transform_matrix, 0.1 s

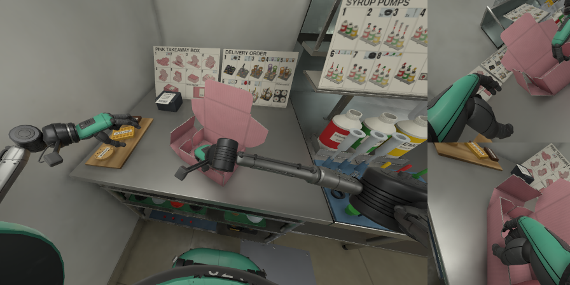R 397 88 58, 1 0 -100, 82 57 1, 9, tips 19 48 121, 20 94 127, 4 50 125, -12 72 122, -28 80 109. L 450 366 150, 43 -37 -83, -62 55 -56, 70, tips 15 -4 124, 24 -89 126, 6 -89 125, -10 -41 66, -21 -39 60. Base. Head 7 42. Camera 119 17 508, 67 8 -73, 12 -99 -1
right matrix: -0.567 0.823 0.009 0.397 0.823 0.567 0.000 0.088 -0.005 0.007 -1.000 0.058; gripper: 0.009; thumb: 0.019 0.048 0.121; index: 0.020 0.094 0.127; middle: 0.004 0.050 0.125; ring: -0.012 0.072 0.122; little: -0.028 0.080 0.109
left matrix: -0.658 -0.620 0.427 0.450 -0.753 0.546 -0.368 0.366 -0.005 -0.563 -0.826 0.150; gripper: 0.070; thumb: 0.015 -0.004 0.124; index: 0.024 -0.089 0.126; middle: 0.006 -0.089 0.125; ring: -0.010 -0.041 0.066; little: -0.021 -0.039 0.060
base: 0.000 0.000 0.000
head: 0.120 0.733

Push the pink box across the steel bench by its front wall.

right matrix: -0.649 0.761 0.009 0.396 0.761 0.649 0.000 0.088 -0.006 0.007 -1.000 0.059; gripper: 0.000; thumb: 0.017 0.055 0.118; index: 0.021 0.094 0.127; middle: 0.004 0.045 0.123; little: -0.028 0.079 0.109
left index: 0.023 -0.089 0.126; middle: 0.006 -0.088 0.125; ring: -0.010 -0.040 0.066; little: -0.020 -0.039 0.060
